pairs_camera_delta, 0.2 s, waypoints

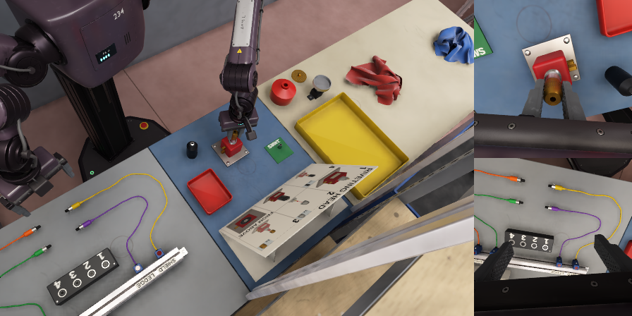R -428 75 752, -13 42 90, 60 -69 41, 110. L -9 -76 1090, -14 43 89, -96 18 -23, 23. Base. Camera 1061, 13 -43 -90

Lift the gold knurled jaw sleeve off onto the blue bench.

R: position x=+0 y=-1 z=+0 rotation rx=-0.1 ry=+0.0 rz=+0.0 | L: position x=-1 y=-1 z=+1 rotation rx=+4.0 ry=-12.5 rz=-26.2 grip=-23 | base forward=+0 left=+0 turn_left=+0.0
